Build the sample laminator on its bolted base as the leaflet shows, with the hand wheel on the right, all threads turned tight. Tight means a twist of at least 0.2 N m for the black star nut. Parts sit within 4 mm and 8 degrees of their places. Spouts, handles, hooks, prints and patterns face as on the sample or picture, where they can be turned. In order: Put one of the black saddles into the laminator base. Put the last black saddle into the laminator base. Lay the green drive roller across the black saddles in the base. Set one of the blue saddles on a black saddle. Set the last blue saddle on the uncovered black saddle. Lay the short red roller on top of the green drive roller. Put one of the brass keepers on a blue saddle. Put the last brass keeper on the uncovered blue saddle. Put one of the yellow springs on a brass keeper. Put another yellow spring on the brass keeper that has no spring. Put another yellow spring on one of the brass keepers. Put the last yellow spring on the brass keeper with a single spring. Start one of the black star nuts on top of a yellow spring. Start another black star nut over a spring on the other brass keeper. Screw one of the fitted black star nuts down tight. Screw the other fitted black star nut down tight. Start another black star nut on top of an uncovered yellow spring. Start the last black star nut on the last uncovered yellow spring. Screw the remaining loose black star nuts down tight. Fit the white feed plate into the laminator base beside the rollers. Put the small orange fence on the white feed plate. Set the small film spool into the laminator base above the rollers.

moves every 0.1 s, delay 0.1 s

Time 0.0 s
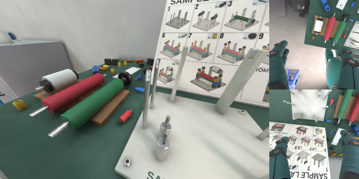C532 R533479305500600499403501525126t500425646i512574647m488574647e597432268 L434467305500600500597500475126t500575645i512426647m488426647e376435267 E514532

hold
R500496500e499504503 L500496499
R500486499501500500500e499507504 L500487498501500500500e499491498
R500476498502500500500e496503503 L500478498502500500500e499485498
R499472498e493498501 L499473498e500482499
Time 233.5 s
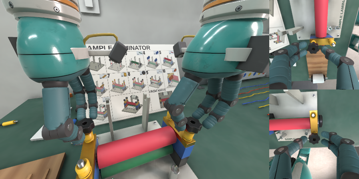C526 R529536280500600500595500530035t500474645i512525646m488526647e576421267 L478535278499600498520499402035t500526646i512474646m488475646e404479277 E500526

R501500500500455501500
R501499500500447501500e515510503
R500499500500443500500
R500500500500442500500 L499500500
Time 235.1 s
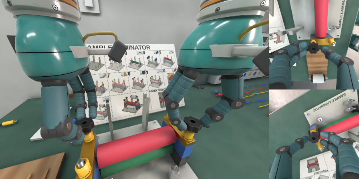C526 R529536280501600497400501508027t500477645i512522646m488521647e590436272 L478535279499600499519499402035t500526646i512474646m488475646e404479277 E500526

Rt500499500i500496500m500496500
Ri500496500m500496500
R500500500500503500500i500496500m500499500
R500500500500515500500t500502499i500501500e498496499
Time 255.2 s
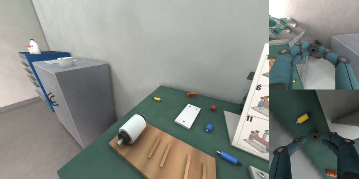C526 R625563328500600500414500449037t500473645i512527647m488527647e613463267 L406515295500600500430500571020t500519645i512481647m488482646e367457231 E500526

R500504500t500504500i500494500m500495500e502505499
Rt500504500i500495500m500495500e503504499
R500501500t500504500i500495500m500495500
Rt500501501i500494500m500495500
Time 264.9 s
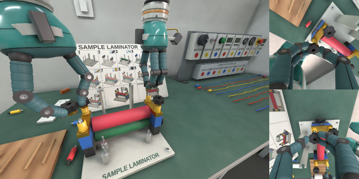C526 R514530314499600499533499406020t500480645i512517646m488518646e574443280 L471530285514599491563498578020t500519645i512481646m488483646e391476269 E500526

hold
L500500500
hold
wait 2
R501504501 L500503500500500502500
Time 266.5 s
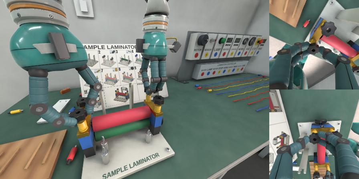C526 R515535315499600498533499406020t500481645i512517646m488518646e574446282 L473534285511599491566500575020t500519645i512481646m488483646e395479272 E500526

R501500500500515500500t500517493 Lt500496499i500504499m500502499
R501500500500530500500e497492497 Lt500501500i500499500m500499500
R501500500500544500500t500519492i500486495m500484495 Lt500502500i500498500m500498500
R501500500500552500500t500520491i500485494m500483494e493487496 Lt500503500i500497500m500497500
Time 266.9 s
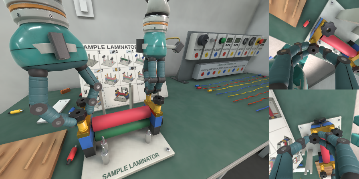C526 R515535314499600498511499401020t500481645i512517646m488518646e574445281 L473534285511599490566500575022t500520646i512480646m488482646e395479271 E500526

R501501499500555500500 Lt500504500i500496500m500496500
R501501499500556500500e490486496 Lt500506499i500494500m500494500
R501500499500557500500 Lt500504499i500496500
R500500499500556499500e486487496 Lt500502500i500499501
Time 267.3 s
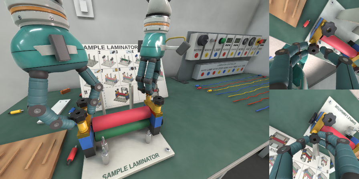C526 R515535314498600500436499423019t500481645i512517646m488518646e570439279 L473535285511599490566500575030t500524646i512476646m488478646e395480271 E500526

R500501500500556499500e484486495
R500501500500556500500e483486494 Li500501500
R500501500500556500500 Lm500500501
R500501500500556500500
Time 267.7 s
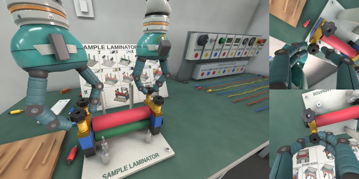C526 R515535314500600501400500496019t500481644i512517646m488518646e564433277 L473535285511599490566500575034t500526646i512475647m488475646e395479271 E500526

R500501500500556500500e492497499
R500501500499556500500e497501501
R500501501499557500500e502505503
R500501501500556499500e503506503
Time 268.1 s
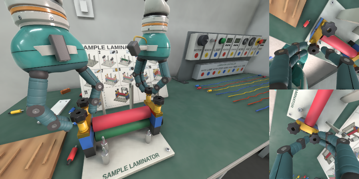C526 R515535314501600501431500572019t500481644i512517646m488518646e560431276 L473535285511599490566500575034t500526646i512475646m488475647e395480272 E500526

R500501501500556499500e503506503
R501501501500556500500e502504502
R501501501500556500500e503504502
R501501501499556500500e501503502
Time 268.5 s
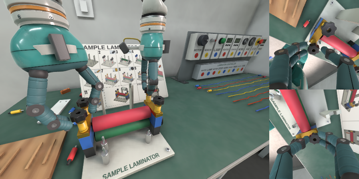C526 R514535314502600500507500600019t500481645i512517646m488518646e561433277 L473535285511599490566500575034t500526646i512475646m488475647e395479271 E500526

R501501501499557500500e500502501
R501501501500557499500e502503501
R501501501500556499500e503503501
R502501501500555500500
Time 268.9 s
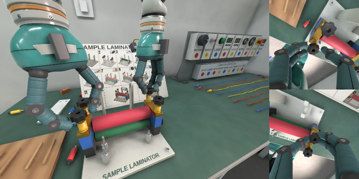C526 R514536314502600498580499561019t500481645i512517646m488518646e562434278 L473535285511599491566500575034t500526646i512475646m488475647e395479271 E500526

R502501501500550500500
R501501500500541500500t500516494i500489497m500488496
R501501500499525500500t500505498i500496499m500496499
Rt500499500i500501500m500501500
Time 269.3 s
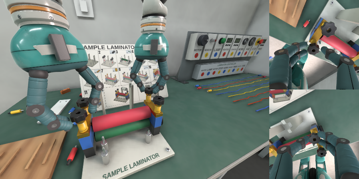C526 R514536314501600498600499492019t500481645i512516646m488518646e560432277 L473535285511599490566500575034t500526646i512475646m488475647e395479271 E500526

R501501500500502500500t500498500i500502500m500502500
Rt500498500i500504500m500504500
Rt500497500i500505500m500505500
Rt500495500i500507500m500506500
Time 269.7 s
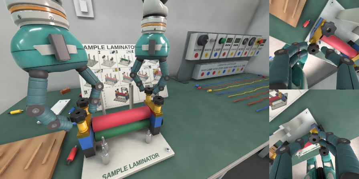C526 R514536314501600497599499483024t500478645i512518646m488520646e559432277 L473535285511599490566500575034t500526646i512475646m488475647e395479271 E500526

R500500500500499500500t500495500m500504500
R500500500500489500500t500498500 L500499500502489502500
R499499500500475500500 L499498500504474505500
R499499500500461500500 L499498499503461508500
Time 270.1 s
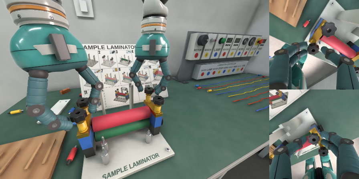C526 R515536314501600497599499489035t500473645i512524646m488525647e560433277 L473535285510599492561500579034t500526646i512475646m488475647e395479271 E500526

R500500499500452501500 L500497498502451509500
R501500499500447501500e512509504 L501498499501446507500
R501500500501446501500 L501499500500444504500
R500500500501446501500 L499500500499444501500e502497502
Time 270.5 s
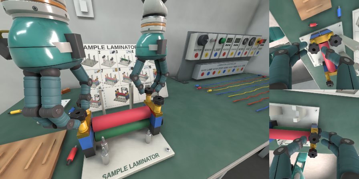C526 R514535314501600498584500554035t500473645i512525646m488525647e565437279 L473534285501600500498500600034t500526646i512475646m488475647e398477274 E500526

R500500500500446501500 L500500500500444500500
R500500500500446500500e509510503 L500500500500448500500
R500499500500446500500 L500500500500455500500t500498500i500501500m500503500
R500499500500446501500e507509502 L500500500499470500500t500495500i500505500m500506500
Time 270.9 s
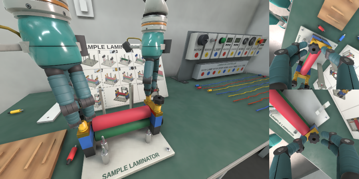C526 R515535314501600499519500598035t500473645i512525646m488525647e570441281 L473533285500600501426499567034t500526646i512475646m488475647e399476275 E500526

R500501500499446500500 L500501500499487500500t500495500
R500500500500446500500 Lt500495500m500506500
R500501500500446500500e506509502 Lt500495500i500505500m500506500
R500500500500446500500 L500500500500500500500t500500499m500506500
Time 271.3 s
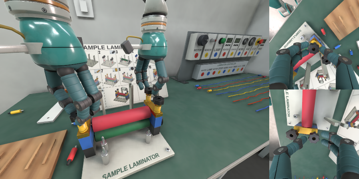C526 R514535314501600499442501581035t500473645i512525646m488525647e573446282 L473534285500600500410500544025t500522646i512479646m488480647e399477274 E500526

R500499500500446500500e505508502 Lt500498499i500501500m500502499
R501501500499445500500 Lt500490496i500506498m500508497
R500500500500445500500e504508502 L500500500t500481493i500511495m500513494
R500500500500446500500 Lt500477490i500515494m500517493
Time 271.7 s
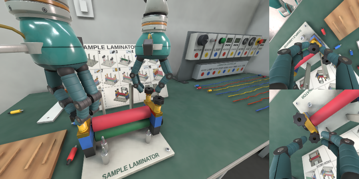C526 R515535314501600499401501514035t500473645i512525646m488525647e576450283 L473534285500600500410500544022t500521645i512481647m488482647e399477275 E500526

R500500500500446500500e503506501 Lt500478491
R500500500500446500500
R500500500500446500500e502506501
R500500500500446500500
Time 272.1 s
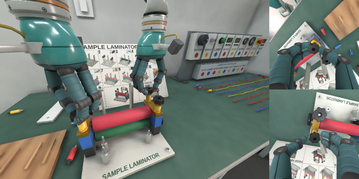C526 R515535314501600500422501437035t500473645i512525646m488525647e577453283 L473533285500600500410500544019t500519645i512482646m488483646e399477275 E500526

R500499500500446500500
R500501500499446500500e502506501
R500500500500446500500
R500500499500450500500
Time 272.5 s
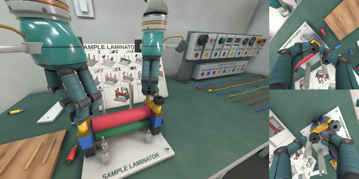C526 R515535314501600499491500400035t500473645i512525646m488525647e578456283 L473534285500600500410500544019t500519645i512482646m488483646e399477275 E500526

R500500499500456500500i500499500m500498500e501504500
R500500500500471500500t500504500i500496500m500495500
R500500500500487500500
Ri500496500m500495500
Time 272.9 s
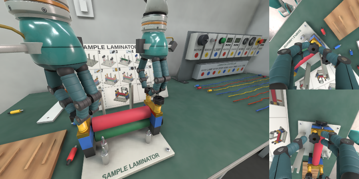C526 R514535314501600500551499414033t500474645i512524646m488524647e579457283 L473534285500600500410500544019t500519645i512482646m488483646e399477274 E500526

Rt500504500i500496500m500495500
Rt500504500i500496500m500495500
Ri500496500m500499500
Rt500499500i500496500
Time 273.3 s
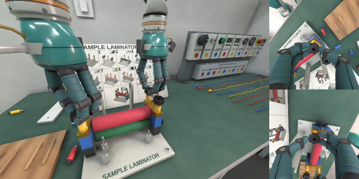C526 R514535314501600499554499416024t500478645i512519646m488519647e579458283 L473534285500600500410500544019t500519645i512482646m488483646e399477274 E500526

R501500500500511500500i500499500m500500499 L501499499500510500500
R500500500500527500500t500506498i500497499m500493498 L501499499500525500500
R500500500500541500500t500514495i500491497m500488496e497494499 L502499499500540500500
R500500500500551500500i500492497 L503499498500550500500
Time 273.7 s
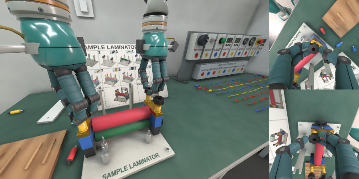C526 R515535314501600499537499407024t500478645i512518646m488519647e579458283 L473534285500600500419500559019t500519645i512482646m488483646e399477274 E500526

R499499500500556500500t500514495i500490496m500488496 L503499497500554500500
R499499500500558500500t500515495i500489496m500486495e496493500 L503500497500556500500
R499499500500558499500t500517493i500487495m500484494 L503499496500556500500
R499499500500558499500t500519492i500486494m500482493e495492499 L503499495500556500500
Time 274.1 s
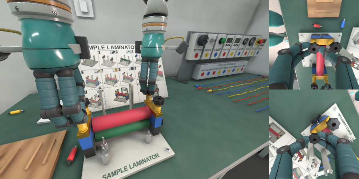C526 R515536314501600499459499409020t500481645i512517646m488518646e578455283 L473534285499600500483500599019t500520645i512482646m488484646e400477275 E500526

R499499501500558500500i500485494 L503500495500556500500
R499499501501558500500e496491499 L502500494499556500500m500514495
R499499501501558500500m500483494 L501499494499556500500
R500499502500557500500e495490499 L501499493499556500500
